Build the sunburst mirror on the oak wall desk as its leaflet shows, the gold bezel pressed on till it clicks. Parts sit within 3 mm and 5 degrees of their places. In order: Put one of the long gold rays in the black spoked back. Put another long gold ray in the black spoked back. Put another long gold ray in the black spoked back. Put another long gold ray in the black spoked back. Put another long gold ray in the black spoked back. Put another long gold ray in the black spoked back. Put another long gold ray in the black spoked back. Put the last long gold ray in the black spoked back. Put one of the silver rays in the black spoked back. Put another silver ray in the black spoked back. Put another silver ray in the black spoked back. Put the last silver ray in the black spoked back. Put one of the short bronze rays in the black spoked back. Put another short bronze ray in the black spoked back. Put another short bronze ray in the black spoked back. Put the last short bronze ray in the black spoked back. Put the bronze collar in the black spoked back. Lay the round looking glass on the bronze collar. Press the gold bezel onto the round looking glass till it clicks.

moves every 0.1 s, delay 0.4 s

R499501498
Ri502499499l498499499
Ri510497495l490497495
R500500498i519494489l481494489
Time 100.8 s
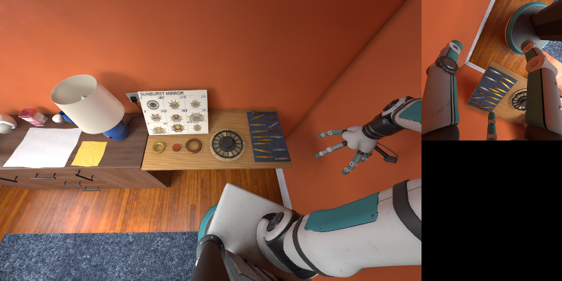C561 R636645317500600500409500540158t500410647i585472647m553573647r447573647l415472647e568531248

Ri518494489l482494489
Ri516495489l484495489
Ri512496491l488496491
Ri507498494l493498494
Ri504499496l496499496
hold
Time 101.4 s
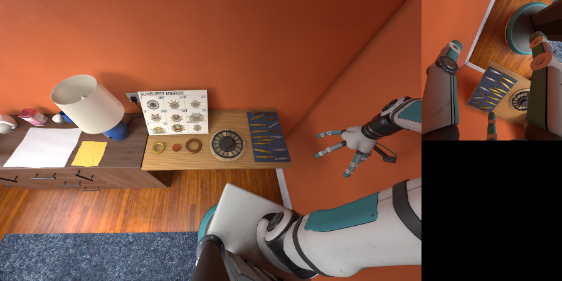C561 R636646317500600500409500540158t500410647i601467638m553573647r447573647l399467638e568531248

R500501497t500504500m498497500r502497500
R500504497t500507500m496494500r504494500
R500513498t500510500m494492500r506492500
R501525498t500510500m494492500r506492500
R501528498t500509500m494492500r506492500
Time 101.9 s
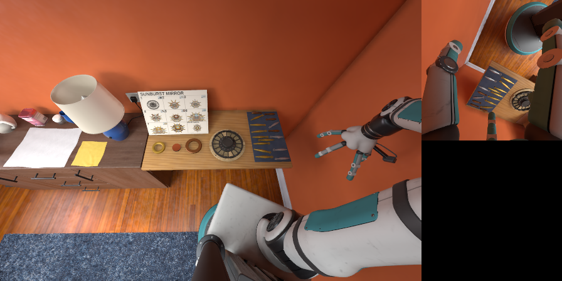C561 R636646317500600500409500540158t500410647i612464629m553573647r447573647l388464629e569531248

R501521498t500507500m494491500r506491500
R500512497t500505500m494491500r506491500
Rt500505500m494491500r506491500
Rt500506500m493491500r507491500
Rt500507500m493491500r507491500
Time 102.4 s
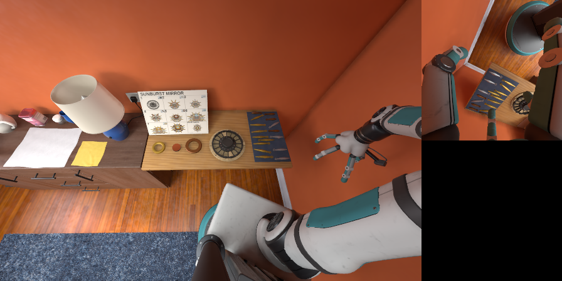C561 R636655317500600499409500540137t500424647i613464629m545562647r455562647l387464629e572533251

Rt500508500m493491500r507491500
Rt500508500m493491500r507491500
Rt500508500m493491500r507491500
R500499497t500508500m493491500r507491500
Rt500509500m493490500r507490500
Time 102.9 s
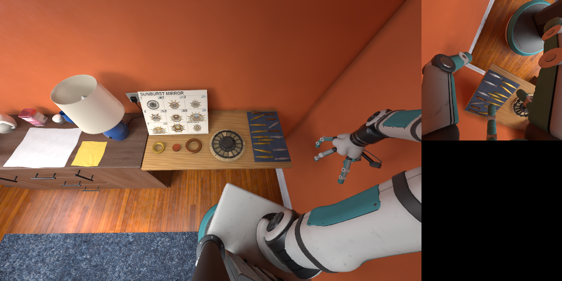C561 R636658316500600500409500540109t500433647i613464629m535549647r465549647l387464629e574533253

R500500497t500510500m493490500r507490500
Rt500510500m493490500r507490500
Rt500511500m493490500r507490500
Rt500511499m493490499r507490499
Rt500511499m493490499r507490499
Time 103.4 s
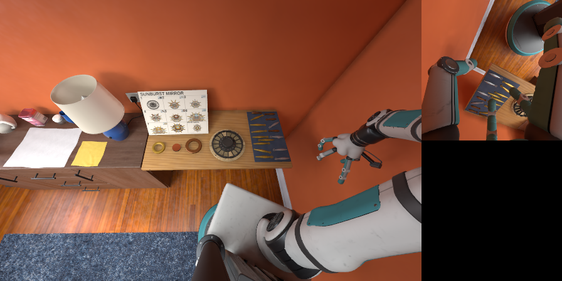C561 R636658316500600500409500540079t500446647i613464629m526535647r474535647l387464629e573533252

Rt500511500m496495500r504495500
Rt500511500m497496500r503496500
Rt500511500 B501500503
Rt500509500m499499500r501499500 B506499513
Rt500506497i499500501m495494497r505494497l501500501 B514497528
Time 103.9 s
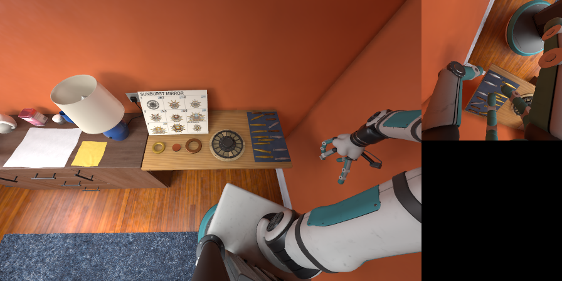C561 R636658316500600500409500540048t500460647i613464629m516523647r484523647l387464629e573533252

Rt500501500i500500501m499499500r500499500l500500501 B523495542
Rt500502500 B528495553
R506504511t500505498i499500502m498497498r502497498l501500502 B531496562
Rt500499501i499500500m501501501r499501501l501500500 B535495568
Rt500500501 B536494567
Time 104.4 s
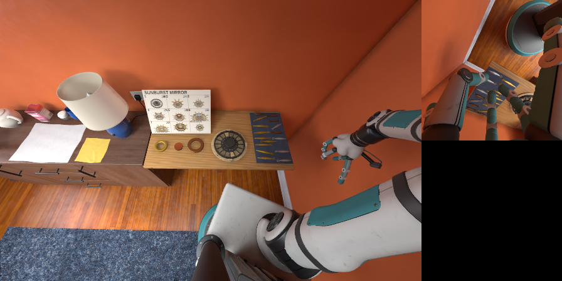C561 R637658317500600500409500540029t500476647i613464629m513517647r487517647l387464629e575533255

Rt500504499i499500500m498497499r502497499l501500500 B532494562
Rt500501500i502499498m501501500r499501500l498499498 B526495553
Ri502499498l498499498 B519496540
R499498498501500500500i505499495l495499495 B512497524
Rt500499501i504499496l496499496
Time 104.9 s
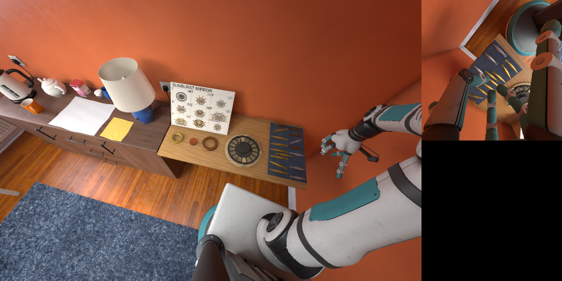C560 R641658325500600499409500540022t500479645i611464631m510515646r489515646l389464631e582535269

hold
hold
hold
hold
R500501500
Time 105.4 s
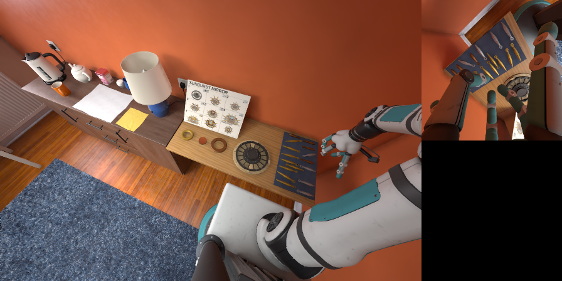C560 R640657325500600500408500540025t500480646i609465633m512516646r488516646l391465633e581535266

R500505499e500506500
R500513498e499515499
R500520498e500521500
R500524499e501522501
R500525499e502522502
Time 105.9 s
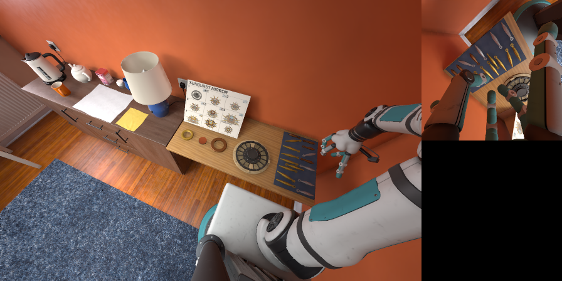C560 R641658325500600500409500540025t500479647i609465633m512516646r488516646l391465633e582535267

R499522498e501521501
R499518498e499519499
R500512499e497518497
hold
hold
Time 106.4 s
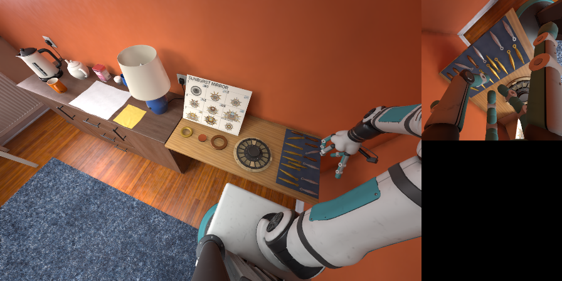C560 R641659325500600500409500540025t500479647i609465633m512516646r488516646l391465633e583537267

hold
hold
hold
R500507504500503500500
R501517511500507500500
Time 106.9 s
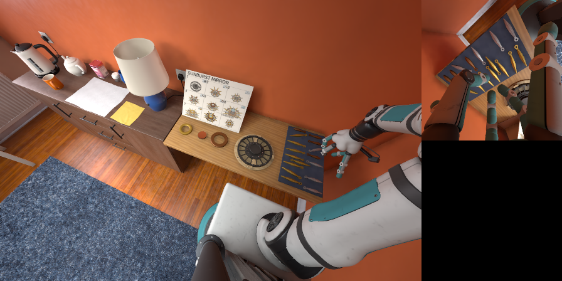C560 R641657325500600500409500540025t500479647i609465633m512516646r488516646l391465633e582535266

R502528527500517500500
R504536543500526500500
R505543554500532500500
R506547559501535500500
R505547561501536499500
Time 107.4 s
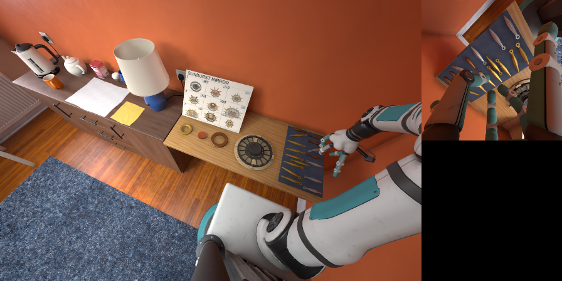C560 R641660327500600500410500543025t500479647i609465633m512516646r488516646l391465633e584537270

R505544560501536499500
R505536556501534499500
R505527548501530500500
R503515533502521500500
R502506517502511499500
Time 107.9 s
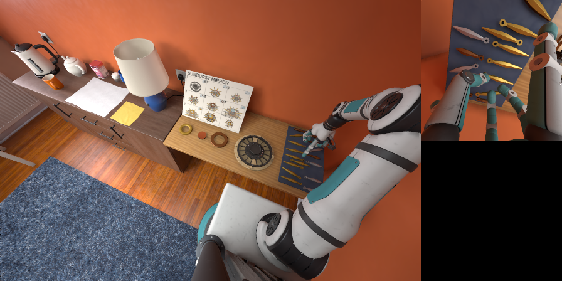C560 R643685357500600499452501588025t500479647i609465633m512516646r488516646l391465633e596557294

R501500506501504499500
hold
hold
hold
R500499499
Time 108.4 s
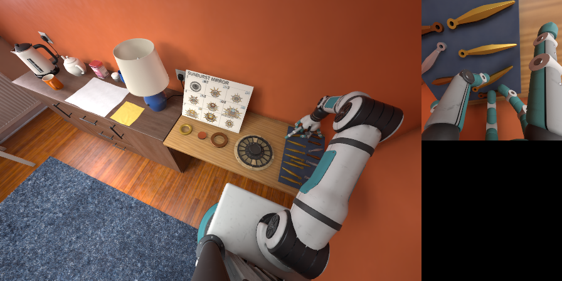C560 R645698379500600500497500600025t500480647i609465633m512516646r488516646l391465633e600577308

R500499500
hold
hold
R500498499
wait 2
R499501499
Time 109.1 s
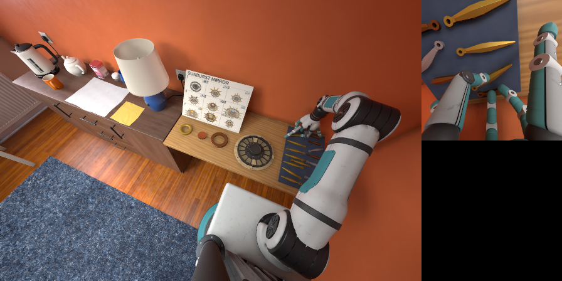C560 R646698380500600500498500600025t500479647i609465633m512516646r488516646l391465633e600577309

R499503498
R500504498
R500504498
R500498499
hold
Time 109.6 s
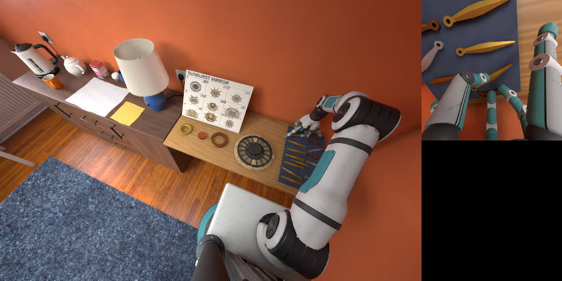C560 R645699380500600500497500600025t500480647i609465633m512516646r488516646l391465633e600577309

hold
hold
hold
hold
R500508499t500501500i504499496m500499500r501500500l496499496
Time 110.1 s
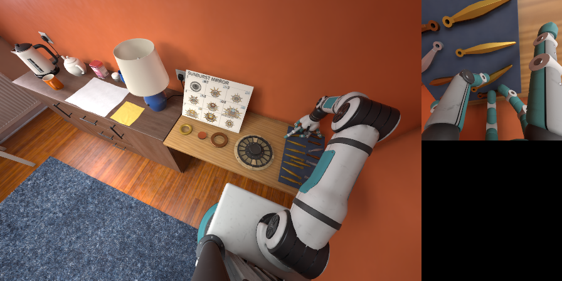C560 R645699379500600500497500600025t500479647i609465633m512516646r488516646l391465633e600578309

R500515499t500505500m498496500r503497500
R500511499
R500503499t500505500m497496500r503496500
Rt500501500m499500500r500499500
Rt500503498i502499498m498498498r501498498l498499498
Ri501500499r501498498l499500499
Rt500504499i499500500m498497499r502497499l501500500
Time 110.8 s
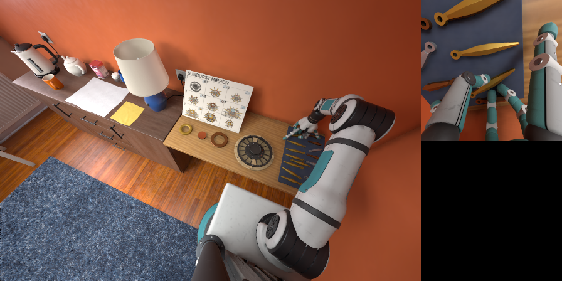C560 R645704379500600500497500600019t500483647i609465633m511514647r490515647l391465633e601580310

R499497499t500504499i499500500l501500500
R499491499
R500484499i502499498l498499498
R500476499m499497498
R499473499
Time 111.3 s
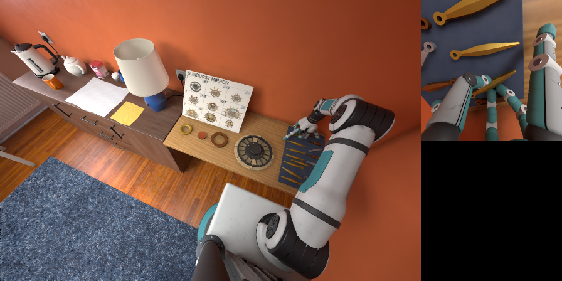C560 R645704380500600500497500600016t500485646i607465635m509513646r491513646l393466635e601580310

R494482497500499501500
R487493494500498501500
R476498490500498500500
R464499486500497500500
R452499481500495500500
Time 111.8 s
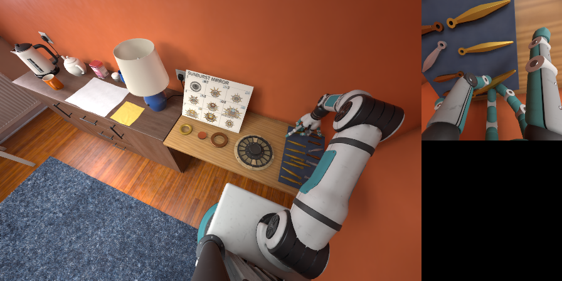C560 R645694380500600500497500600015t500485647i603466638m509513646r491513647l397466638e599575308

R444499478500494500500
R439499477500494500500
R438499476500494501500
R438499476500493501500
R438499476500493501500
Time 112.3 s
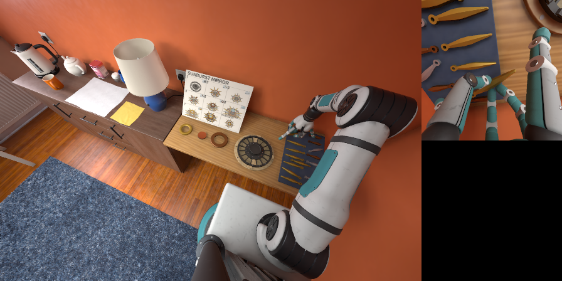C560 R629693373500600500492500600015t500485647i603466638m509513646r491513647l397466638e591564305

R437499476499494501500
R438499476499494501500
R438499476500493501500
R439499476500494501500
R444499477500494501500
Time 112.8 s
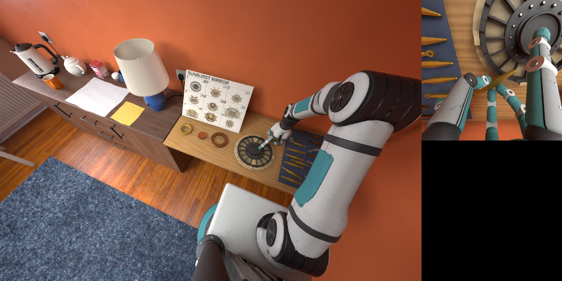C560 R594693361500600501479499598015t500485647i603466638m509513646r491513647l397466638e575551299

R450500480500495501500
R461502485500496501500
R473505490500497501500
R485505494
R493503497
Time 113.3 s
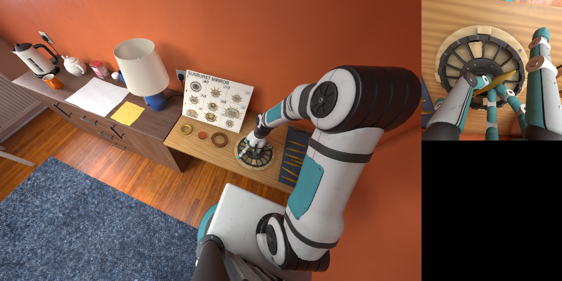C560 R564693349500600500469500595015t500485647i603466638m509513646r491513647l397466638e559544293

R498501498
Rm500497499
hold
hold
hold
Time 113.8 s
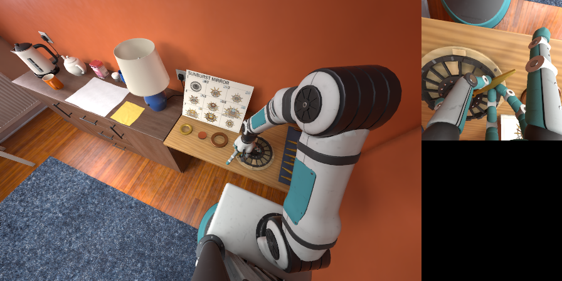C560 R547695343500600500464500593015t500485647i603466638m509513646r491513647l397466638e553544292

hold
R501499499
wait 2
R501500498500499500500
R502502497500499501500
R502503496500499501500
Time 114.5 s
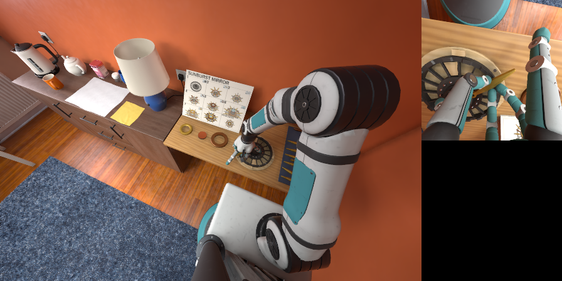C560 R547695343499600500464500593016t500485647i603466638m510513646r491513647l397466638e553544293

R502503496
R502504496
R502504497499500501500
R501502498
hold
R500500499
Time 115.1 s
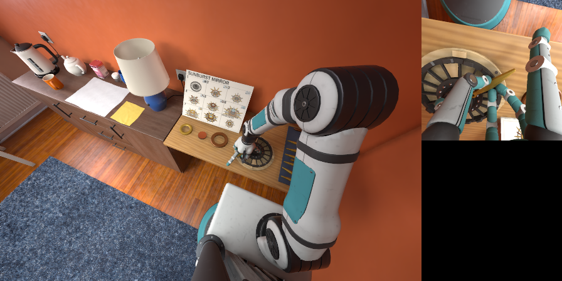C560 R548697342499600500462499593016t500485647i603466638m510513646r491513647l397466638e553545293

hold
hold
hold
Rt500502499i502500499m499499500r501499500l499500500
Rt500501500i501500500m500499500r500499500
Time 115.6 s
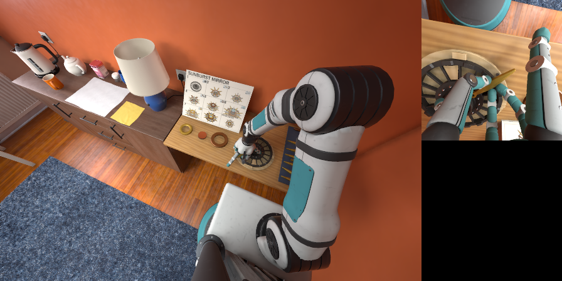C560 R548698342498600499462500593016t500485647i603466638m510513646r491513647l397466637e554545295

Rt500499500m500501500r499500500
Rt500499500m501501500r499501500l501500501
Rt500499499l502501502
Rt500499500m501501500r499502500
Rt500496500m502502500r498503500
Rl501500500
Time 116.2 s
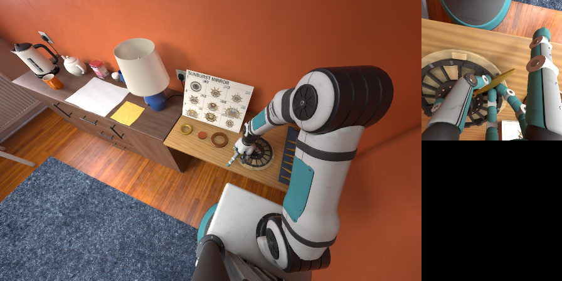C560 R548698342498600499462500593017t500484647i603467638m510513647r491513647l396466637e553545295

Ri501499499
hold
Rl499500499
Rl498500499
hold
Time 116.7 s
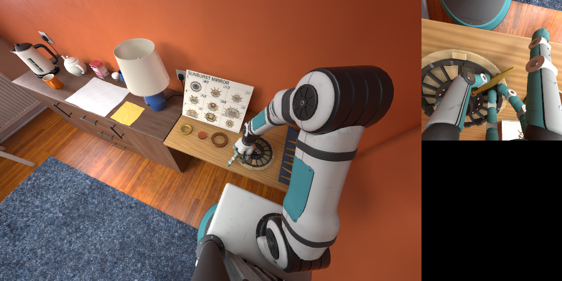C560 R548698342498600499462500593023t500481647i602467639m512515647r489516647l397466638e553545295

Rl498500498
Rl499500499
R500497499
R500493498
R502489499
R504487500i506498495l494498495
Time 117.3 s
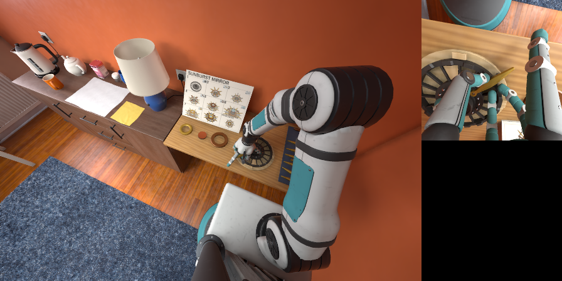C560 R548698342498600499462500593025t500480647i601467639m513516647r488517647l396466637e553545295

R511489502501502500500i505499496l495499496
R522494504500506500500i510497492m499501500l490497492
R537498508500510500500
R552499512500513499500l493498494
R562499515500516499500l496499496
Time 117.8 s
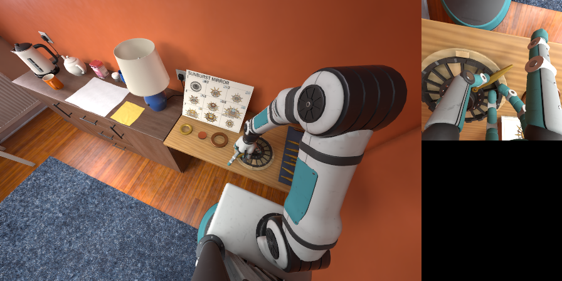C560 R549694342498600499462500593025t500480647i601466639m513516647r488517647l399467639e554543292

R566499515500517499500i503499497l497499497
R568499516500517499500l497499497
R568499516500518499500i503499497
R569499516500518499500
R569499516500518498500
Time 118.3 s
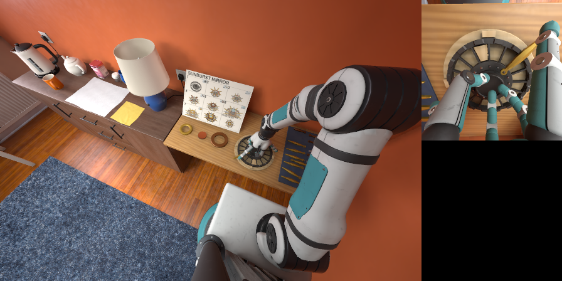C560 R571693348498600500482500598025t500480647i610464632m512517647r488517647l390465632e565545293

R567500516500518498500
R565500516500517499500
R558503514500515499500
R545508510501511498500
R530511506501507498500
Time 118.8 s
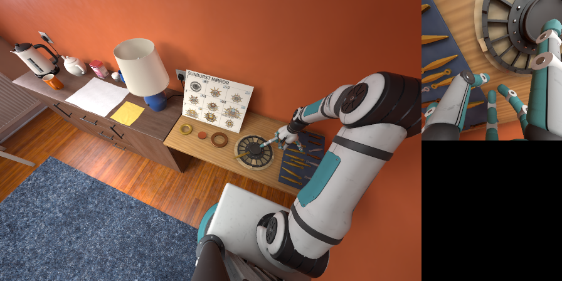C560 R609693357498600499516501599025t500480647i611464631m512517647r488517647l388464629e583552297

R516510503500504499500
R506507501500502500500
hold
hold
hold
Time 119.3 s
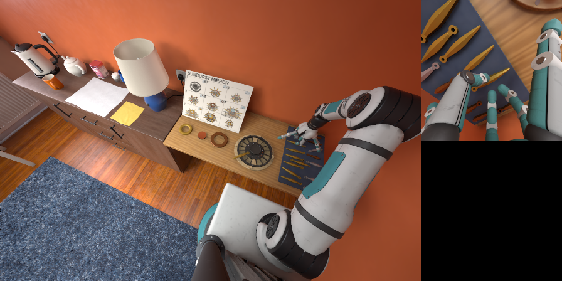C560 R637696364500600500540500592025t500480647i611464631m512517647r488517647l388464629e596564302

hold
hold
R499499499
hold
hold
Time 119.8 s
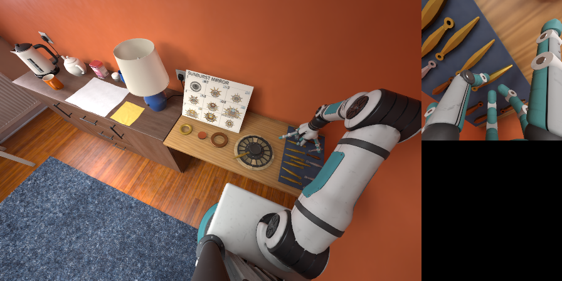C560 R638698364500600500541501591025t500480647i611464631m512517647r488517647l388464629e597566303

hold
R500500499
R500503499500501499500
R500505499
R499504499
R500504499501500500500
R500504499
R500504499
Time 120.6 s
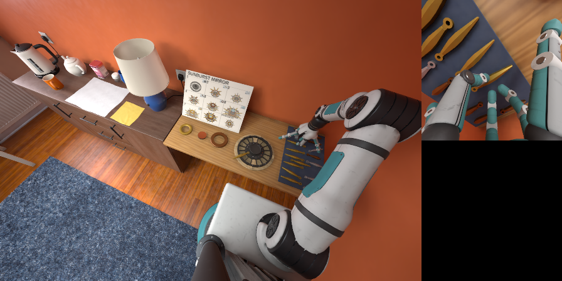C560 R638699365500600500542500591025t500480647i611464631m512517647r488517647l388464629e597566303

R500504499
R500504499
R500503499
R500502499
R500502499
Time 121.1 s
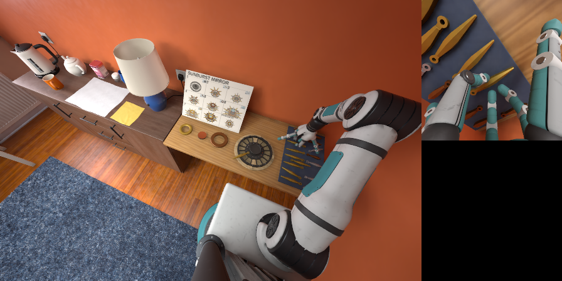C560 R638702365500600500542500591025t500480647i611464631m512517647r488517647l388464629e598567304

R500502499
R500499499r499500500
Rm501500500
hold
hold
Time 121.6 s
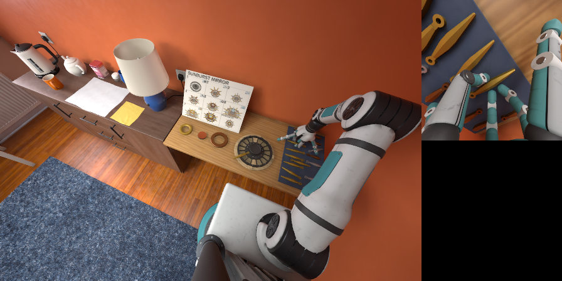C560 R638704365500600500542500591025t500480647i611464631m512517647r488517647l388464629e598568304

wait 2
Rt500501500m499499500r501499500
R500500499t500504500m497497500r503496500
Rt500506500m497496500r503495500
R500501499m496495500r504495500
R500501499t500504498i501500499m498497498r503497498l501500501
Rt500503498i499501501m498497498r503497498l505501504
Rt500505498i497501502m497496498r503496498l506502505
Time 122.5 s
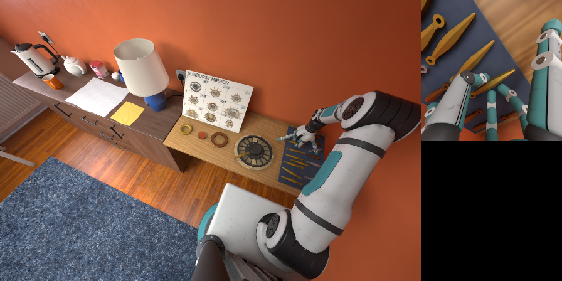C560 R638704365500600500542500591023t500481647i611464631m512516647r488516647l388464629e598568304

Ri497501502l506502505
Rl505502504
R500499499
R500492499i503499498m498496498r502496498l504501503
R500483499
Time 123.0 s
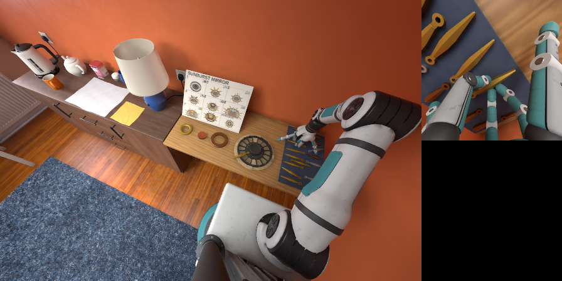C560 R638704365501600500542499591016t500485647i608465633m509513647r491513647l391464632e598568304

R499475499t500504498m499497498r501497498
R497474499i503499497l499500500
R489483499r501497499
R478494498
R461499498m499496499l499500499
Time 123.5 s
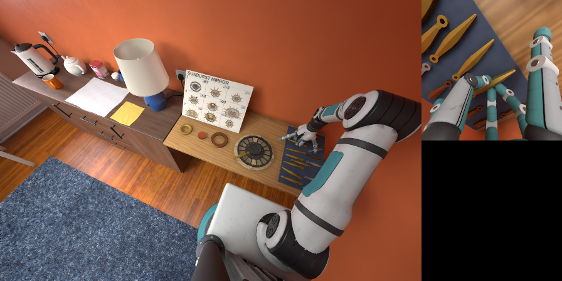C560 R638700364500600500542500591015t500485647i604466637m509513647r491513647l397466637e597566303

R447499497500499500500i503499497r501496498
R437499496
R432499496500499501500l501500501
R430499496m499497498r501498499l502500501
R430499495i505498496l502500501
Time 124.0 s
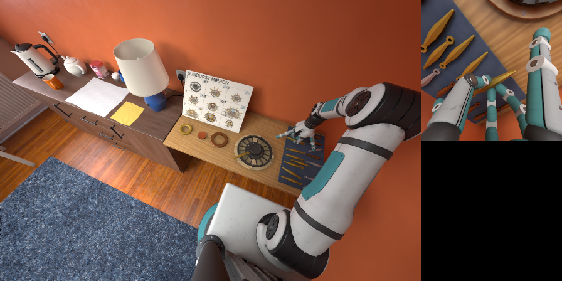C560 R628693364500600500542500591015t500485647i603467638m509513647r491513647l396466637e591559300

R430499496500499501500l499500499
R430499496l499500499
R432499496500499501500r501497499
R436500496t500505497l501500501
R447502497500499501500i501500499l502500501
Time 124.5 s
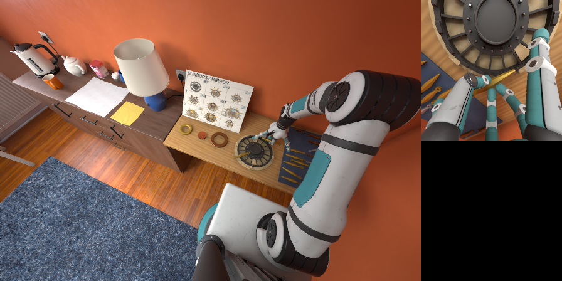C560 R591693362501600500541499591015t500485647i602467638m509512647r491512647l397466637e573551300

R460504498
R476505498
R489503499
R497501499
R499500499
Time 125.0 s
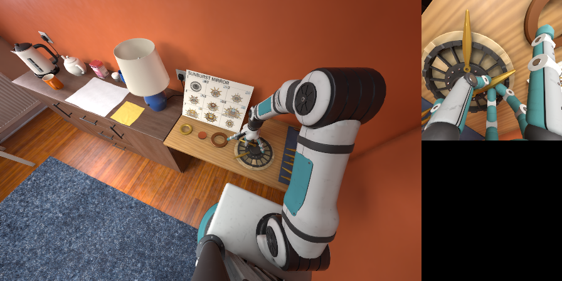C560 R557693361501600500539500592015t500485647i606465635m509512647r491512647l396466637e556549300

hold
hold
R501501499500499501500
R501503499501498501500
R501504499501498501500
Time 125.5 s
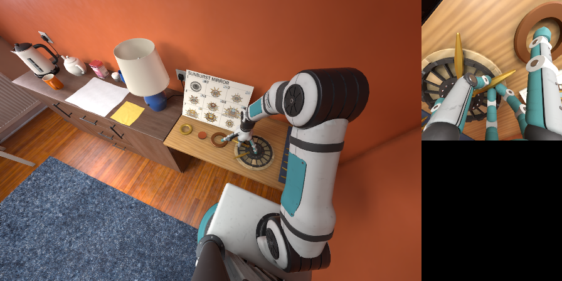C560 R548696361500600500539500592015t500485647i603466637m509512647r491512647l398467638e553550301

R501504498500498501500m499496498r500496498
R501503499
R500502499
hold
hold
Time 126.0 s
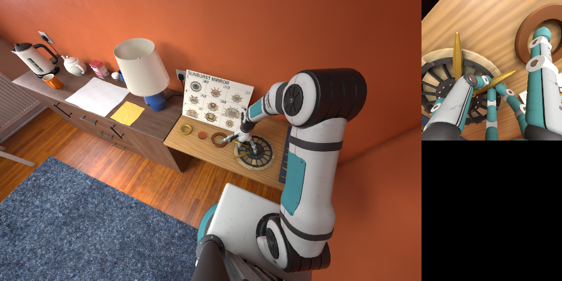C560 R548697361499600501537500593015t500485647i603466637m509512647r491512647l398467638e553551301

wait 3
R501499499
hold
hold
Rt500504498i502499498m500497499r500498499
R501500498t500501500i501500499m500499500r500499500
Rt500499500i501500500m500501500r500501500
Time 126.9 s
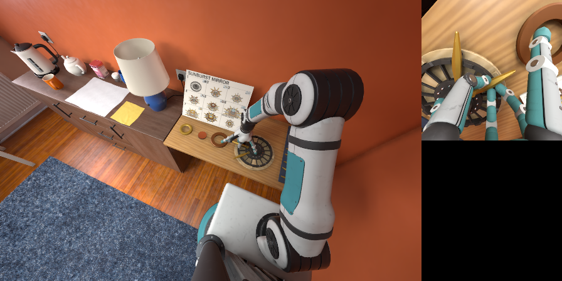C560 R548698360499600500536501593015t500485647i603466637m509512647r490512647l398466637e553552302

hold
Rt500499500m501501500r499501500
Rt500499500
Rt500497500m502502500r497502500
Rt500496500m502503500r497503500
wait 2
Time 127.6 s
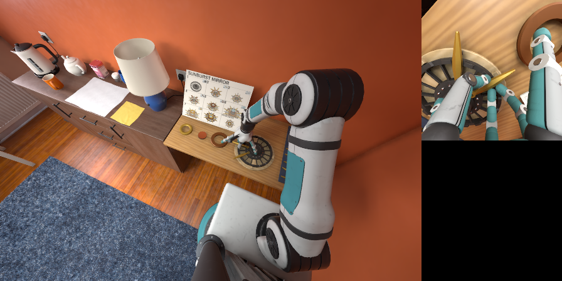C560 R548698360499600500536501593017t500483647i603467638m509513647r490513647l398466637e554552302

hold
hold
R500495499
R501490499
R503487498i501499499l497499498
R506487495i505498496r501500500l493498495
